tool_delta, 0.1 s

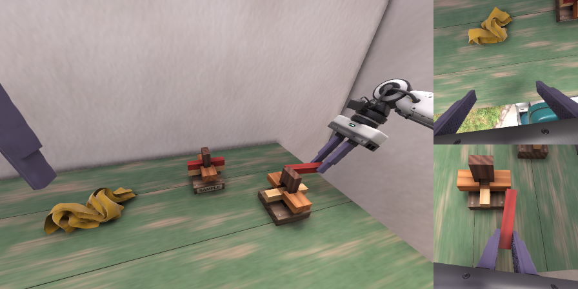R 341 302 387, -45 89 -2, -7 -1 100, 23. L -280 119 116, 0 100 0, 97 0 25, 128. Base. Camera 402, 0 49 87, 100 0 0

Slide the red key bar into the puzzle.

R498470494514498475477 L500500500 B500500500
